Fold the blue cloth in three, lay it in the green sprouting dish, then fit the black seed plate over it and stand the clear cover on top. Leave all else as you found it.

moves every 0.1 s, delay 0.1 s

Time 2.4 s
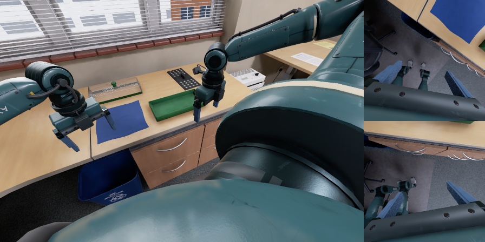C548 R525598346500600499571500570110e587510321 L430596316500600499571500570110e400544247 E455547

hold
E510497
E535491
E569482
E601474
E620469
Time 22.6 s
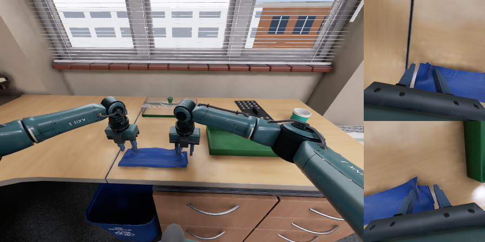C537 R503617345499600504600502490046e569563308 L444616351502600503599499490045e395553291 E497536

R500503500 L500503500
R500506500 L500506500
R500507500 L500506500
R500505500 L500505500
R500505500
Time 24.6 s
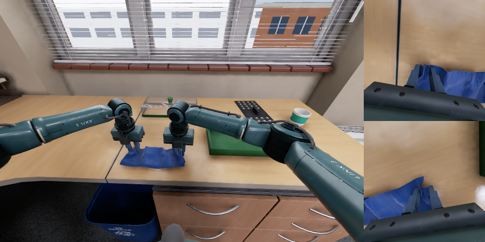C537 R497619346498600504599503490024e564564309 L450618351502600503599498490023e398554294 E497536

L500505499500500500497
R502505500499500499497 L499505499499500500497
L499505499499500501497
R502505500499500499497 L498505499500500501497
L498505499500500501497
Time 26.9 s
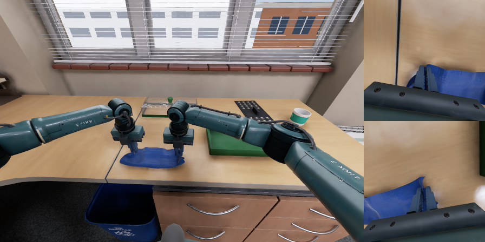C537 R497619346498600504600502490010e564564309 L450617351502600504599499490004e398554293 E497536

R502488499 L499487499
R502480498500501499504 L500480499
R504472497 L502473499499500500500
R507468496500500499504 L505469499
R512465496 L512464499
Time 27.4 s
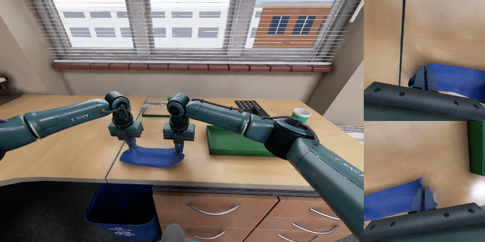C537 R498611345499600504599501490006e565561309 L450610350502600503599498490004e397551293 E497536

R517463496 L517464499
R522464494500501500500e520482499 L523464500500501500500
R526466494e525480497 L527466500501502500500
R531473493502503500500e529478495 L533473501502503500500
R535481493504505499500e535481491 L538482502504504499500
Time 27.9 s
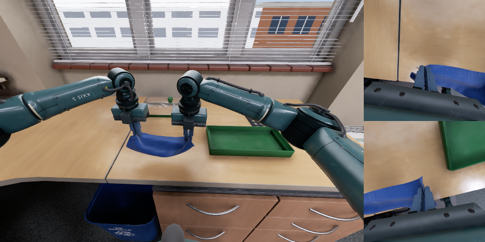C537 R507592342500600504599501489005e574552309 L459591349502600503599498488004e402543297 E497536

R540490492505506498500 L543491502505506498500
R544495492506507498500 L546496502506508498500
R545498492506508498500 L547498502507508498500
R546499491506508498500 L549498502507508498500
R546499491507508498500 L549499502507508498500
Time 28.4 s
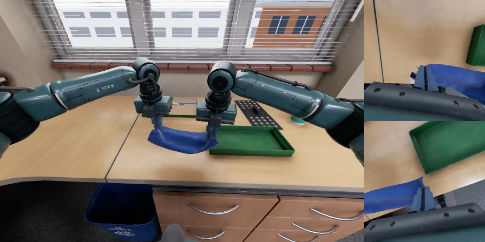C537 R531586337504599515597500477005e598547299 L484585350506599513597497476004e419540304 E497536

R546498491507508498500 L547499502507508499500
R541498492506508499500e532496473 L543499501507507499500
R535499493505507499500 L537499501506506498500
R525500495503505499500 L526500501504505498500
R516500497502503499500 L516500501502503499500
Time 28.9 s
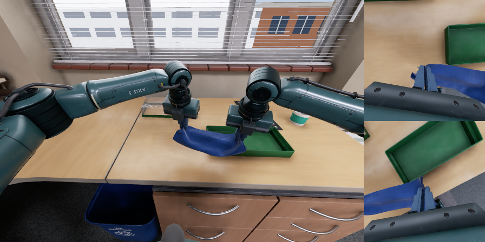C537 R550586333508597524594501465005e612547288 L504586350510597522594498465004e431540306 E497536

R507499499 L507499501
L503499500501501500500
L500500500
hold
hold
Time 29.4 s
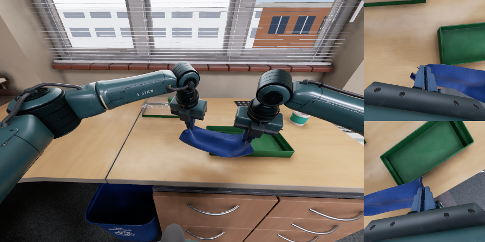C537 R554586332509596526593501463005e615547285 L509585350512596524592498462004e434540307 E497536

hold
B500499501
B499496503
B498492505
B497487508
B496483511
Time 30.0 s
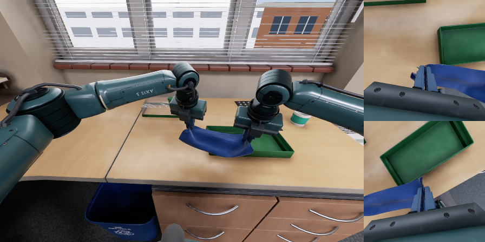C537 R554586332509596526593501463005e615547285 L509585350512596524592498462004e434540307 E497536

B495478515
B494475517
B493471519
B493469521
B492466523
